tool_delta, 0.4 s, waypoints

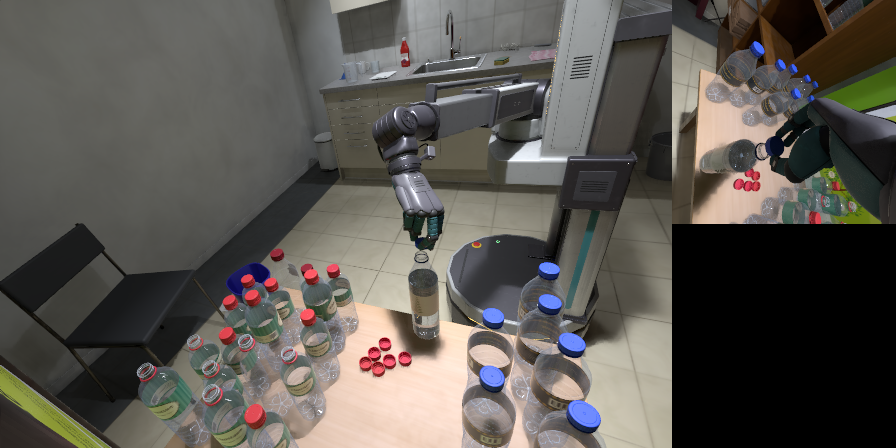R 92 406 516, -21 97 -11, 40 -2 -92, 23, tips 15 28 122, 24 68 123, 6 63 122, -8 29 67, -17 31 59. Camera 1409, -11 54 83, 98 20 0

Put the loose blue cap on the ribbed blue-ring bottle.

R498499510500500500485t501506499i499495499m500500501r499501498l501500501
